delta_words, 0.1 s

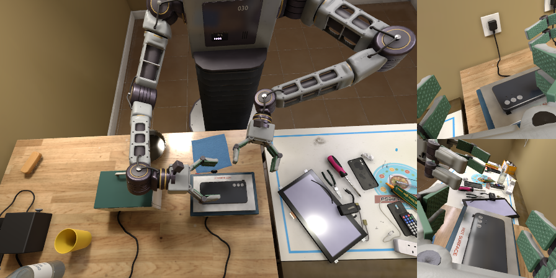R -11 653 145, 96 27 4, 4 -1 -100, 99. L 113 646 183, -23 13 -96, -97 -7 22, 112. Camera 822, -5 91 40, 100 5 0

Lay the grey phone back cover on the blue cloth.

R right 6 down 14 near 20 tipaway 0 L left 9 down 27 away 6 tipaway 3 ccw 2 tipright 4
